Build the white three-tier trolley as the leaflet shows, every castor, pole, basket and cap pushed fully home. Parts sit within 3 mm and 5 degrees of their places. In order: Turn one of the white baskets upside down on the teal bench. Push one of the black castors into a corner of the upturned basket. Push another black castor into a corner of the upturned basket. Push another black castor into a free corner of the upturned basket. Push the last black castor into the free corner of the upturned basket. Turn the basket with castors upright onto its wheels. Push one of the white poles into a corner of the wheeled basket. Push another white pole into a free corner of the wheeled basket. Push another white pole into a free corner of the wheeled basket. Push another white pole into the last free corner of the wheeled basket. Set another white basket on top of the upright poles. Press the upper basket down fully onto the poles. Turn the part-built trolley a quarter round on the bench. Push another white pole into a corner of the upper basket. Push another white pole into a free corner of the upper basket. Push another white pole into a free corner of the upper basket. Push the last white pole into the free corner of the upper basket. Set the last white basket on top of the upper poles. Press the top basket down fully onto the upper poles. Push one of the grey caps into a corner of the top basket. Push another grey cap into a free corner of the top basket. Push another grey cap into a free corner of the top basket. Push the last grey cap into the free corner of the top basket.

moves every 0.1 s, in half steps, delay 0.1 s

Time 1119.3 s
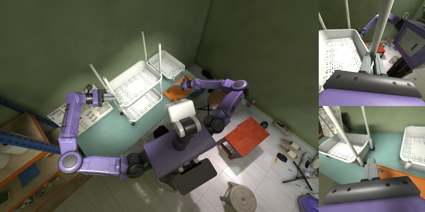C564 R525765433415545527530500595000e621689372 L430687358592534522523500403013e396669264

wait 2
L498506499
L500512500
L500522500
L500530500
L502536501
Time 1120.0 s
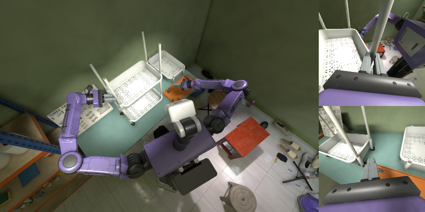C564 R525765433415545527530500595000e621689372 L430688358592533522523500403013e395669264

L503544502
L503544502
L502544504
hold
hold
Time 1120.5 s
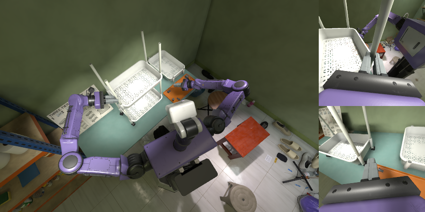C564 R526765432415545527530500595000e621689372 L431692358592532522523501403013e395671264

hold
hold
hold
hold
L496514502
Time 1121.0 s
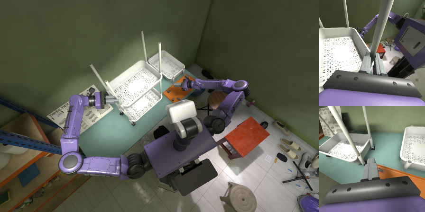C564 R526765432415545527530500595000e621689372 L431692358592532522523501403013e395671264

L494504501
L494494501
L493484500
hold
L498484499
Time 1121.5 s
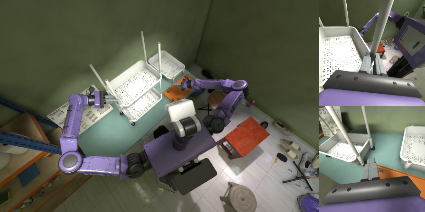C564 R525765433415545527530500595000e621689372 L430692358592534521523500403013e395670264

hold
hold
hold
hold
hold
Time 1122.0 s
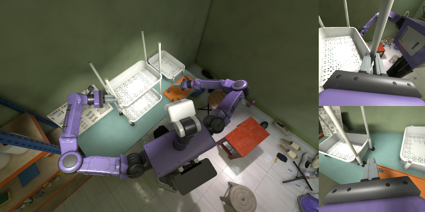C564 R525765433415545527530500595000e621689372 L430690358591534521523500403013e395670264

hold
L501502498
L501508498
L500512500
L500514500
L500510500
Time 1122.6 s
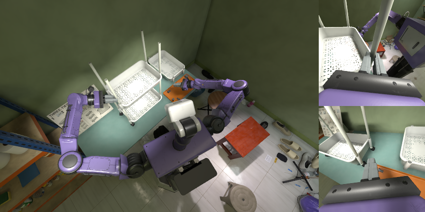C564 R525765433415545527530500595000e621689372 L430691358591534522523500403013e395670264

hold
hold
hold
hold
hold
L500502500
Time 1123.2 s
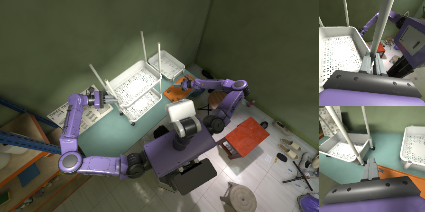C564 R525765433415545527530500595000e621689372 L430692358592534522523500403013e395670264

hold
L501500498
hold
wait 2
L500500500500500500518
hold
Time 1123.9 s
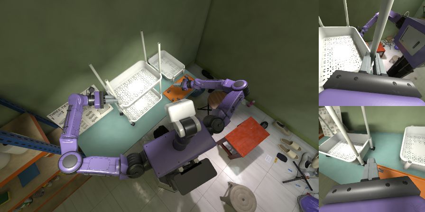C564 R525765433415545527530500595000e621689372 L430692358592534522523500403013e395670263

hold
L500500500
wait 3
L497500498
L490498498
L469492493
L448486488e496510502
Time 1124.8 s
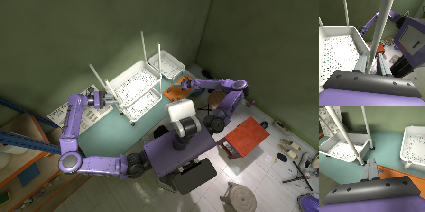C564 R525765433415545527530500595000e621689372 L429692358592534522523500403031e395670263

L436484484
L436484484
L455490488
L475494494
hold
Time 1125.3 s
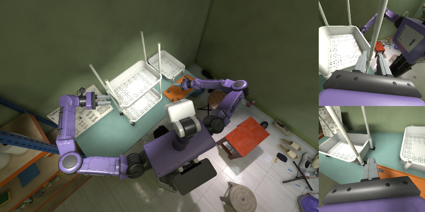C564 R525765433415545527530500595000e621689372 L419689355592534522523500403031e395672263

hold
hold
hold
L503508492
L508518486
L518540471501500498500
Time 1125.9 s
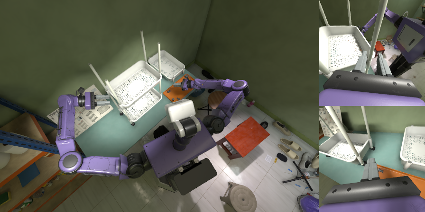C564 R525765433415545527530500595000e621689372 L418689355592534522523500403031e395672263

L526564457502500497500
L535590444502500494500
L542606434502498494500
L547618430502498494500
L550622430
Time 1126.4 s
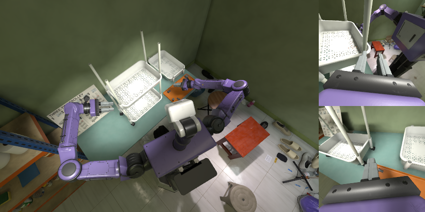C564 R525765433415545527530500595000e621689372 L423701348592532522523500403031e393679254

L551624431
L553622432501500498500
L556624432
L556624432
L556626432499502502500
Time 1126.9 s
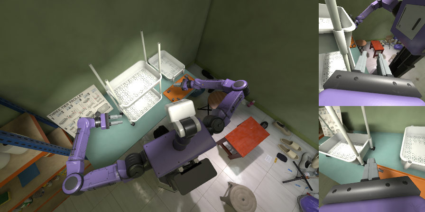C564 R525765433415545527530500595000e621689372 L432724335593529524524501403031e394694240

L556624432497502505500
L557624433498502506500
L558622435497502508500
L555614439
L551600445498502506500
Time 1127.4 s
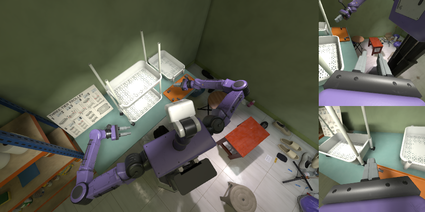C564 R525765433415545527530500595000e621689372 L443748322592531523524500403031e399707229

L540578457
L528556471
L516532484
hold
L502506497499500502500
